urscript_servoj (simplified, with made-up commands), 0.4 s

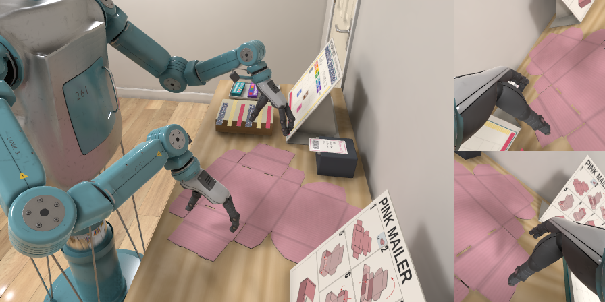R joints 51 38 -69 113 25 -87 82, 460 -149 885, -8 9 -99, 97 -23 -10, 96, tips 15 -12 123, 21 106 124, 4 106 125. L joints 43 18 -16 86 33 -87 -5, 573 207 944, -11 -1 -99, -91 40 9, 96, tips 15 12 123, 21 -106 124, 4 -106 125. Torso joints 352. Base. Camera 588 -763 1489, -12 82 -56, 99 15 1
right: servoj([0.8855, 0.6612, -1.1994, 1.9780, 0.4416, -1.5105, 1.4276])
right: rq_move(0)
right: set_thumb([0.015, -0.012, 0.123])
right: set_index([0.021, 0.106, 0.124])
right: set_middle([0.004, 0.106, 0.125])
left: servoj([0.7525, 0.3060, -0.2829, 1.5000, 0.5804, -1.5139, -0.0842])
left: rq_move(0)
left: set_thumb([0.015, 0.012, 0.123])
left: set_index([0.021, -0.106, 0.124])
left: set_middle([0.004, -0.106, 0.125])
set_torso([0.352])
set_base([0.000, 0.000, 0.0000])

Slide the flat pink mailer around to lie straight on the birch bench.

right: servoj([0.8433, 0.6500, -1.2185, 1.9238, 0.3916, -1.4463, 1.4317])
left: servoj([0.8571, 0.2870, -0.2840, 1.0183, 0.6919, -1.2580, -0.4287])
